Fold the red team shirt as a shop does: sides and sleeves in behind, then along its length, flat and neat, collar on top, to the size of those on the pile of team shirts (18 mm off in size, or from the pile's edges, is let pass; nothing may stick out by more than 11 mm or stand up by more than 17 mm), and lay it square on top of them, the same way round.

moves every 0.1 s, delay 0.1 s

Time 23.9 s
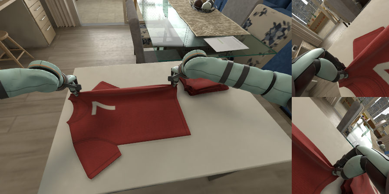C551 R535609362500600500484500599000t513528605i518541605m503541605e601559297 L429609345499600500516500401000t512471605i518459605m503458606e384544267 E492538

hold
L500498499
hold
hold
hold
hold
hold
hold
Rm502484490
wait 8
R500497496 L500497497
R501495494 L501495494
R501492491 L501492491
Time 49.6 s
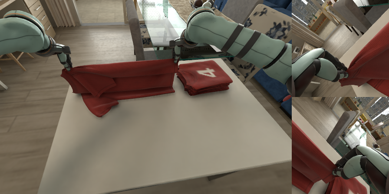C551 R533583373500600500484500599000t513529605i518541605m503541605e595547301 L427583356500600500516500401000t513471605i518459605m503459606e389532269 E492538

R500494505 L499494504
R500496502 L500495502
hold
R500498499
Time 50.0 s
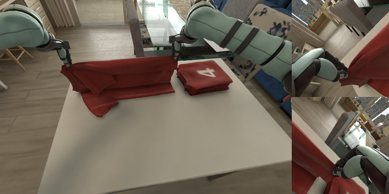C551 R533581375500600500484500599000t513529605i518541605m503541605e593546302 L426581358500600500516500401000t513471605i518459605m503459606e390532271 E492538

hold
hold
hold
hold
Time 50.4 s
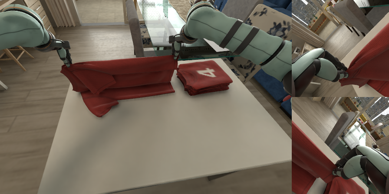C551 R533581375500600500484500599000t513529605i518541605m503541605e593546303 L427581358500600500516500401000t513471605i518459605m503459606e390532271 E492538

R500498498 L500498498
hold
hold
R501498498
hold
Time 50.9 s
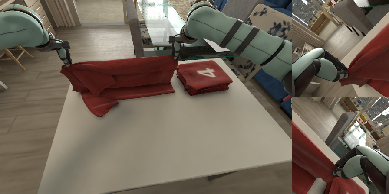C551 R533581375500600500484500599000t513529605i518541605m503541605e593546302 L427581358500600500516500401000t513471605i518459605m503459606e390532271 E492538

hold
hold
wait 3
R500500499501500500500 L500500499
R500502499 L500503499501500500500
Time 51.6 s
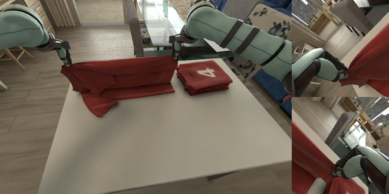C551 R533581375500600500484500599000t513529605i518541605m503541605e593546302 L427581358500600500516500401000t513471605i518459605m503459606e390532271 E492538

R500504499502500500500 L501505499503500500500
R500506499504500501500 L501506499504501501500
R501508498505500501500 L500508498504501501500
R501509496506500501500 L500509496505500501500
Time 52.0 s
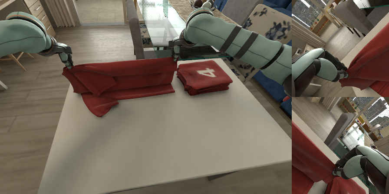C551 R533584375499600505484495599000t513529605i518541605m503541605e594548302 L427584358499600504515505401000t513471605i518459605m503458606e389533270 E492538

R502508490506500501500 L501508490506500501500
R502506485506500501500 L503506485506500501500
R502504482505500501500 L503504482505500500500
R503502482504500501500 L502502482504500500500
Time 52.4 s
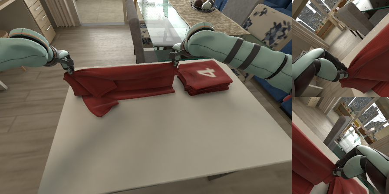C551 R533587371498599514484486598000t513529605i518541605m503541605e599551299 L427588354498599513515513402000t513471605i518459605m503459606e386535267 E492538

R503501482503500500500 L503500482504500501500
R503501481503500500500e511498492 L503501481504500501500
R504500480503500501500 L503501480503500500500
R503500480503500501500 L503500480503500500500
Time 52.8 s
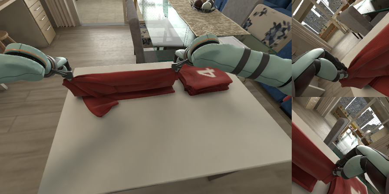C551 R535589362497598520485480597000t513529605i518541605m503541606e606551294 L429589345497598520515520403000t513471605i518459605m503458606e381536261 E492538

R503502480503500500500 L503501480503500501500e496497493
R503502481503500500500 L503502481503500501500e495500493
R503503482503500501500 L503503481503500500500e495504493
R503504483503500500500 L503505482502500500500e496504494
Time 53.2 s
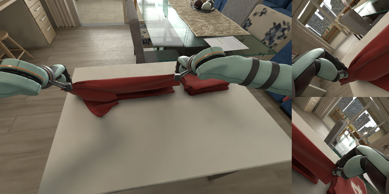C551 R536590355496597524485476596000t513529605i518541605m503541606e609551291 L430590338496597524515524404000t513471605i518459605m503458606e379535258 E492538

R502505484503500500500 L502505484503500501500e498502496
R502508485503500501500 L502508486503500501500e498506498
R502509488 L502508489502500500500
R501507492502500500500 L502507491502500500500
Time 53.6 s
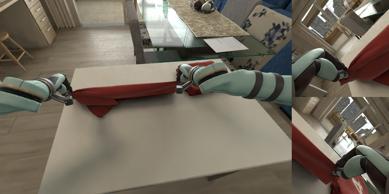C551 R537594349495596529485471595000t513529605i518541605m503542606e613553288 L431594332496596529515529405000t513471605i518459605m503458606e377538256 E492538

R501504495 L501505494
R501503495 L500503496
L500500497
R500499498 L500499498
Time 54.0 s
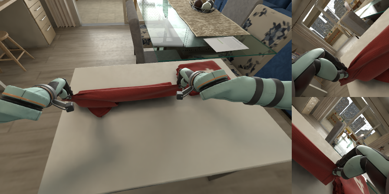C551 R537596347495595530485469594000t513529605i518541605m503542606e614555287 L431596330495595530515530406000t513471605i518459605m503458606e376539255 E492538

hold
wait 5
L500498499501500500500
R500496501501500500500 L500496501
R499494503 L500494502
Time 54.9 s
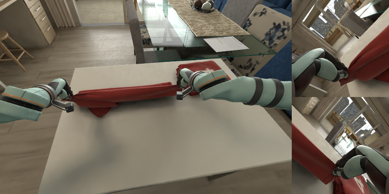C551 R537596347495595530485470594000t513529605i518541605m503542606e614554287 L431596330495595530515531406000t513471605i518459605m503458606e376539255 E492538

R499491505 L499491505
R499488508 L498488508
R498485511 L498485511
R497484514 L498484514
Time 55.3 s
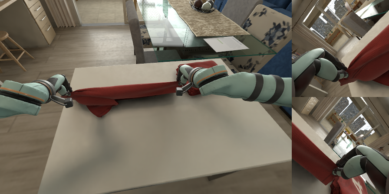C551 R537593350495595531485469594000t513529605i518541605m503542606e613553288 L431593333495595530515531406000t513471605i518458605m503458606e377538255 E492538

R497484516 L498484516501499500500
R498485516 L497486516
R498487517 L497487517
R497488518 L497488518
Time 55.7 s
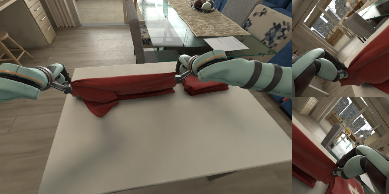C551 R536587357495595530485469594000t513529605i518541605m503542606e610551291 L429587340495595531516531406000t513471605i518458605m503458606e378536258 E492538

R497490519 L497489519
R497491519 L497490519e508498511
R497492517 L497492517e508496510
R497493513 L498493514e507498509
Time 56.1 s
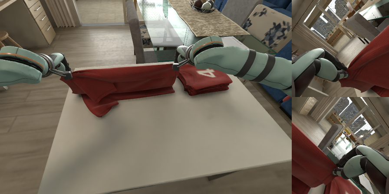C551 R534583367495595530485469594000t513529605i518541605m503542606e605551295 L428583350495595531516531406000t513471605i518458605m503458606e382535262 E492538

R499495509 L499495510e505501507
R499497506 L499497506e504502506
Le502501503
hold
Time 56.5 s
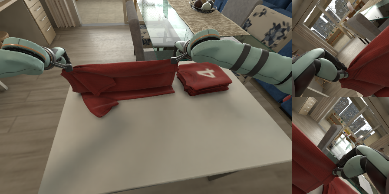C551 R533582371495595531485469594000t513529605i518541605m503542606e603551296 L427582354495595531516531406000t513471605i518458605m503458606e383535264 E492538

hold
hold
hold
hold
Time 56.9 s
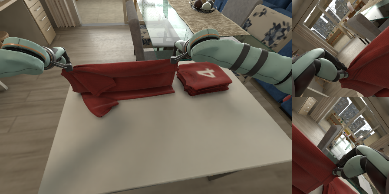C551 R533582371495595531485469594000t513529605i518541605m503542606e603551297 L427582354495595531516531406000t513471605i518458605m503458606e383535264 E492538

hold
hold
L500498499
hold
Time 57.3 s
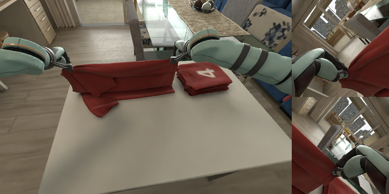C551 R533582371495595531485469594000t513529605i518541605m503542606e603551296 L427582354495595531516531406000t513471605i518458605m503458606e383535264 E492538

hold
hold
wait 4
R500498501 L500498501
R500498504 L499499504
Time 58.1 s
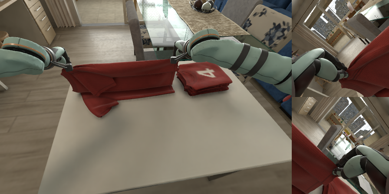C551 R533582372495595531485469594000t513529605i518541605m503542606e603551297 L427582355495595531516531406000t513471605i518458605m503458606e383535264 E492538

R499499507 L499499507
R499501509 L499500509500500501500
R499502508 L498501508
R500504506 L499503506500501500500
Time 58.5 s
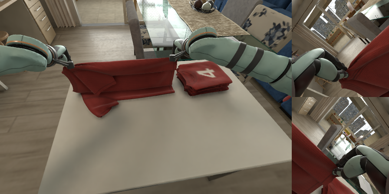C551 R533582375495595531485469594000t513529605i518541605m503542606e601552298 L427582358495595531515531406000t513471605i518458605m503458606e384535266 E492538

R500507502501499501500 L500507502501501500500
R500511498502499501500 L500511498
R500512495502500500500e501506499 L501512495502500500500
R501511494502500500500 L501511494
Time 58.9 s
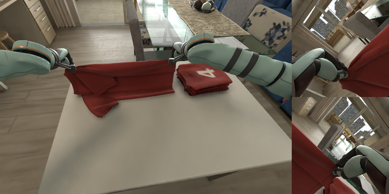C551 R533588376495595532485467593000t513529605i518541605m503542606e601555297 L427587359495595532514533407000t513471605i518458605m503458606e384539266 E492538

R501509492 L501510492501500500500
R502509490501500500500 L501509491502500500500
R503509489502500500500 L501509489
R502508488 L502508488501500501500
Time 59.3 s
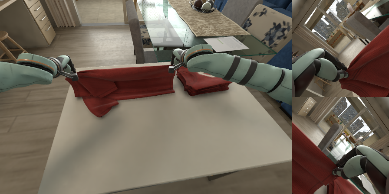C551 R533592372494594535485465592000t513529605i518541605m503542606e603557295 L427592355495594534514535407000t513471605i518458605m503458606e383541265 E492538

R502508487501500500500 L502508487501500501500
R502508486 L502508486501500500500
R502508486501500501500 L502508486501500500500
R502508487 L502508487501500500500i495529481
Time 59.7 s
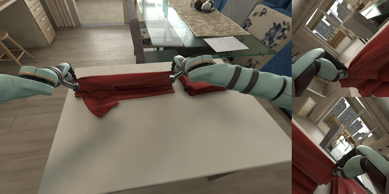C551 R534596367494593536485464592000t513529605i518541605m503542606e605559294 L428596351494593536514536408000t513471605i518458605m503458606e381543263 E492538

R502508487502500500500 L502509487501500500500
R502509488 L502509488502500500500
R501509489501500500500 L502509489
R501509489501500500500 L502509489501500500500
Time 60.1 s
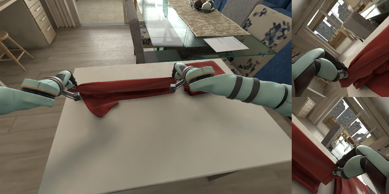C551 R535601362494592538485462591000t513529605i518541605m503542606e608563291 L429601345494592538514538409000t513471605i518458605m503458606e380547261 E492538

R502510489501500500500 L502510489501500500500e500505500
R502510489501500500500 L502510489501500501500
R502510489501500500500 L501510489501500501500
R502509489502500501500e502505496 L502509489501500500500
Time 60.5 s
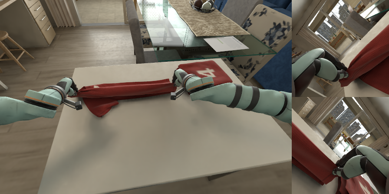C551 R536606358494592539485460590000t513529605i518541605m503542606e610566288 L429606341493592539514540409000t513471605i518458605m503458606e379549260 E492538

R502509489 L502509489502500500500
R502508488501500500500 L502509488
R502508487501500500500 L502507488501500500500
R502506487501500500500 L502506487501500500500
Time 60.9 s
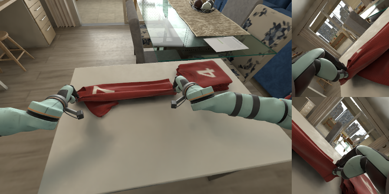C551 R536610353493591541485458590000t513529605i518541605m503542606e611567286 L430610337493591541514541410000t513470605i518458605m503458606e378552259 E492538

R502505486501500500500 L502505486
R502504485 L502504485
R502503484t507544472 L502503484
R503503484 L502503484
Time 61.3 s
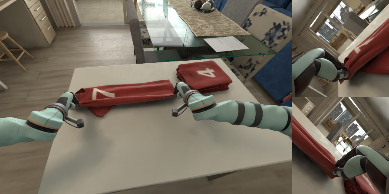C551 R537612348493590542485457589000t513529605i518541605m503542606e613570283 L431612331493591541514542410000t513470605i518458605m503458606e377554256 E492538

R503504484 L502504484e500503498
R502505484i496472482 L503505485e500503499
R502506486 L502506486e500505498
R502507486 L502507486e500507498
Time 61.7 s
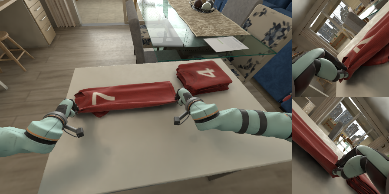C551 R538615341493590542485457589000t513529605i518541605m503542606e616571280 L432615325493591542514542410000t513470605i518458605m503458606e376556255 E492538

R502507487 L502508487
R502508488e501503497 L502508488
R502507491 L501507490
R501505493 L501505493
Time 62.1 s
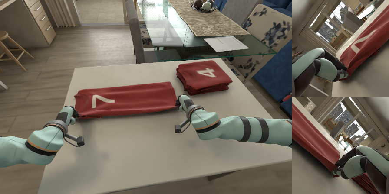C551 R539619336493590542486457589000t513529605i518542605m503542606e617573278 L433619319493591542514542410000t513470605i518458605m503458606e376559253 E492538

R501504494 L501504495
R501502496 L501502496
R500500498
L500499499
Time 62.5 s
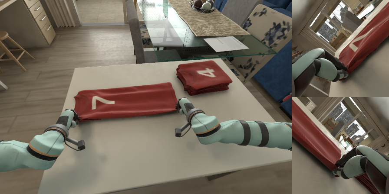C551 R540621334493591542485458589000t513529605i518542605m503542606e617574277 L433621318493591541514542410000t513470605i518458605m503458606e376561253 E492538

hold
L500499499
hold
R500499498 L500499498
R501499497 L500499496
R501498495 L501499495
R500498494 L501499494501499500500
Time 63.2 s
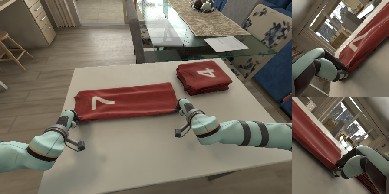C551 R540621333493591542485458589000t513529605i518542605m503542606e617574276 L433621317493591541514542410000t513470605i518458605m503458606e375561252 E492538

R501499495 L501499494
R501499495 L501500494
R500499495 L500499495
R500499496 L500499496
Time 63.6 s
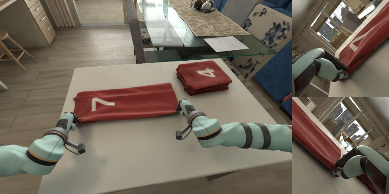C551 R540621332493591542485458589000t513529605i518542605m503542606e618575276 L434621315493590542515543411000t513470605i518458605m503458606e375562252 E492538

hold
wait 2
Rt506541476i496475485m502487492 Lt506459475i496526484m501514491
Rt503524489i498490494m501498496 Lt503476489i498511494m500503496
Rt500502498i500509500m501510499 Lt500499498i499493499m500490499
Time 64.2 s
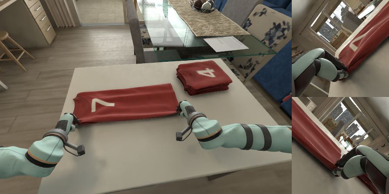C551 R540621331493591542485458589000t513529605i517542605m503543606e618575275 L434621314493590542515543411000t513470605i518458606m504458606e375562251 E492538

Rt500493500i500514500m501514500 Lt500507500i500484501m500486500
Rt501490500i503514499m500513500 Lt501510499i502486499m501486499
Rt500490500i502511499 Lt500510500i501489499m500491500
Rt500496500i501504500m500502500 Lt500504500i500497499m500497500
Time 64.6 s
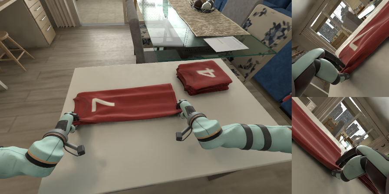C551 R540621331493591542485458589018t513524604i517555605m504556605e618575275 L434621314493590542515543411019t513476604i518444605m504444605e375562251 E492538

Ri500500501 Li500501500m500501500
Li500502501
Lt500499500m500501500
Ri500499500
hold
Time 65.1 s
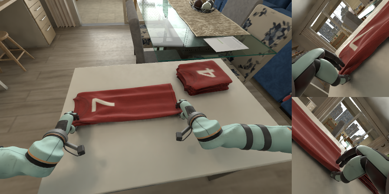C551 R540621331493591542485458589021t513522604i518556605m504556605e618575275 L434621314493590542515543411021t513478604i518444605m504444605e375562251 E492538

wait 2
R500497498 L500497498
R500494496499501499500 L501495496499500500500
R501491495498501499500 L501491494498500500500
R501487494497500499500 L501487493497500500500
R501484495496500499500 L501484495496500499500
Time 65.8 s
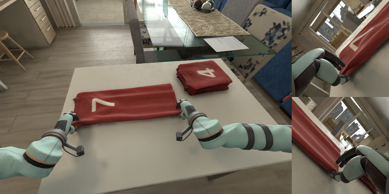C551 R540619329494592540486460590021t513522604i518556605m504556605e619573276 L434619312493591540515541410021t513478604i518444605m504444605e374560250 E492538

R500483498493500499500 L500482498493500499500e499480502
R500483500491500498500 L500482500491500499500e499477503
R500482501491500499500 L500483501491500498500e500478502
R500483501491500499500 L500484501491500499500
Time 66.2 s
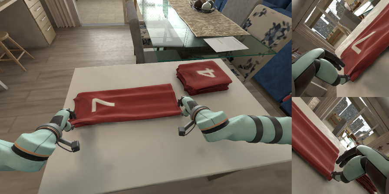C551 R540613329496595531485468594021t513522604i518556605m504556605e619568278 L434613312494595531515532406021t513478604i518444605m504444605e374553251 E492538

R499485501491500499500 L500484501492500499500
R500488501493500499500 L500487501493500499500
R500490501495500499500 L500491501495500499500
R500493501 L500494501497500499500
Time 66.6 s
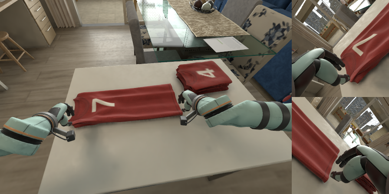C551 R540607329497598519485480597021t513522604i518556605m504556605e618562281 L434607312496598520516520403021t513478604i518444605m504444605e374546251 E492538

hold
L500498499
hold
hold
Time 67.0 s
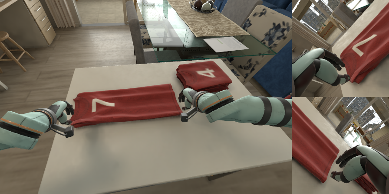C551 R540606330498598517484483597021t513522604i518556605m504556605e618560282 L434606312497599517516517403021t513478604i518444605m504444605e374545251 E492538

R498499500499500500500t500494500i500506500m500506500 L501499500t500506500i500494500m500494500
R496499501t500489500i500511500m500511500 L501499502499500500500t500511500i500488500m500489500
R493499502499500500500t500484500i500516500m500516500 L502499505t500516500i500483500m500484500
R491499503498500499500t500482500i500518500m500518500 L503499507498500500500t500518500i500482500m500482500
R488500504497500499500t500481500i500519500m500519500 L504500509497500499500t500519500i500482500m500481500
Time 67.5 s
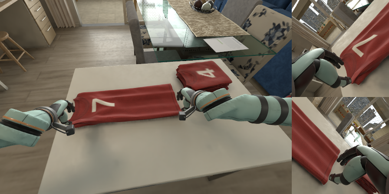C551 R538606331498599515484485598045t513511605i518569606m504569605e615562285 L435606314497599516516516403046t513489604i518431606m503431605e375545254 E492538

R487501505497500500500t500482499i500515500m500518500 L504501510497500499500t500519499i500485499m500482500
R487502507497500500500i500511498 L504502510496500500500i500489499
R487502507496500500500 L504502510496500500500
R488503506496500499500t500498499e486502513 L504503510496500499500
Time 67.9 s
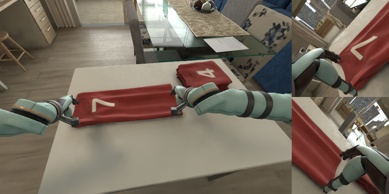C551 R532608333499599510484490598080t513491604i518586605m503588606e609564290 L436608319498600510516510402080t512510604i518412605m503411606e377546258 E492538

R489504506497500499500 L503504510496500499500
R491504506497500500500 L503505509497501499500
R493505506496500500500 L502505508497500499500
R495506506496500500500 L500506507497500499500
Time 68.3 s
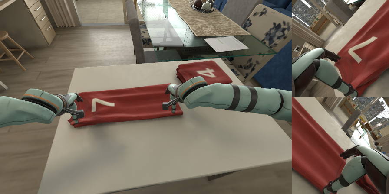C551 R528609336500600505484495599080t513490603i518586605m503589605e605565293 L438610323499600504515504401080t513511603i518413605m503411605e379546260 E492538

R497507507497500500500 L499507507497500500500
R498510507498500500500 L499510506
R499513506 L500513505
R500514503 L500514503e503507504
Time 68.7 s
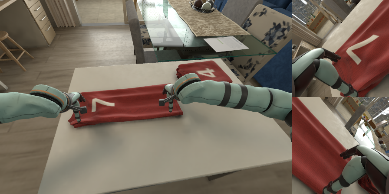C551 R526615339500600499484501599080t512490603i518586605m503589605e602568294 L437615326500600500516500401080t513511603i518413605m503411605e381550263 E492538

R500514501 L500513501
R500512499 L500510499
R500509499 L500508498
R500506499 L500505499
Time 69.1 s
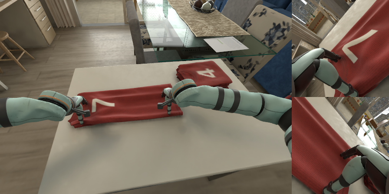C551 R526621340500600499484501599080t512490603i518587605m503589605e601571294 L437621327500600500516500401080t513511603i518413605m503411605e382553264 E492538

R501504499 L500503499
hold
R500499499
hold
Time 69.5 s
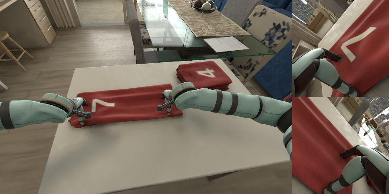C551 R526623340500600500484500599080t513490603i518587605m503589605e601572293 L437622327500600500516500401080t513511603i518412605m503411605e382553264 E492538

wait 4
Lt500499500
Rt501500500
hold
Rt501500499
hold
Rt500501499
Rt499500501
